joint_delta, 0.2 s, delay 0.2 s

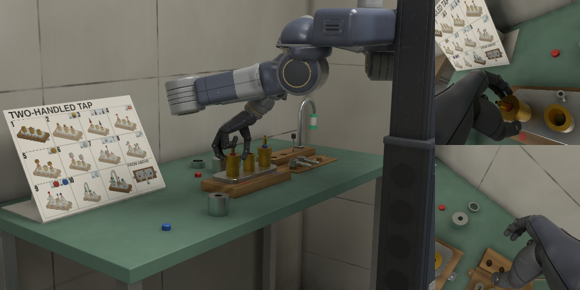R joints 57 98 -72 120 73 -85 63, 446 -177 253, 0 0 -100, 100 1 0, 68, tips 15 5 124, 24 88 126, 6 88 126, -10 40 66, -21 39 60. L joints 18 76 -96 115 47 -116 129, 397 82 105, 0 0 -100, -79 -62 0, 47, tips 15 -16 124, 24 -78 125, 6 -77 125, -10 -40 66, -22 -40 59. Torso joints 573. Base. Camera -678 1372 487, 65 -74 -20, -75 -66 0

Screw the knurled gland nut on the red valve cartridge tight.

R500500500500500500500501t500500500i500500500m500500500r500500500l500500500 L500501500499501501498477t502474494i498514497m500515496r500500497l501500497
